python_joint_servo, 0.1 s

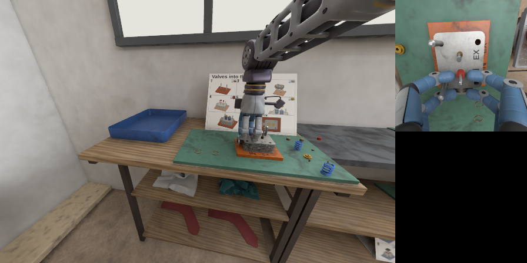R joints -14 8 94 0 78 -166, 755 113 57, 0 0 -100, -100 1 0, 19, tips 18 -18 130, 18 17 131, -18 16 131, -18 -16 130. Torso joints 55. Base. Camera 314 207 261, 90 17 -40, 18 -98 0
arm.servo_j([-0.240, 0.145, 1.637, 0.000, 1.364, -2.890])
arm.gripper.move(0.019)
arm.move_thumb(0.018, -0.018, 0.130)
arm.move_index(0.018, 0.017, 0.131)
arm.move_middle(-0.018, 0.016, 0.131)
arm.move_ring(-0.018, -0.016, 0.130)
torso.move(0.055)
base.move(0.000, 0.000, 0.000)

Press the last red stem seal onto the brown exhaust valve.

arm.servo_j([-0.240, 0.142, 1.599, 0.000, 1.405, -2.890])
arm.gripper.move(0.022)
arm.move_thumb(0.018, -0.019, 0.130)
arm.move_index(0.018, 0.019, 0.131)
arm.move_middle(-0.018, 0.019, 0.130)
arm.move_ring(-0.018, -0.019, 0.130)
